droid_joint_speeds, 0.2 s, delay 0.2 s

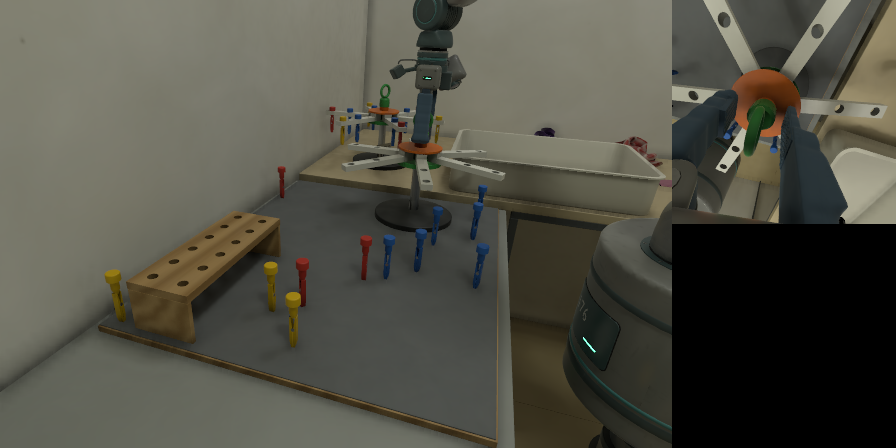R joints 38 26 100 0 55 148, 459 -333 202, 0 1 -100, -11 -99 -1, 56. Torso joints 142. Base. Camera 485 648 409, 15 -90 -41, -98 -18 3

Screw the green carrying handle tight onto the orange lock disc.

[-0.09, 0.04, -0.07, 0.00, 0.04, -2.06, 0.38, 0.000, 0.000, 0.000, 0.00]
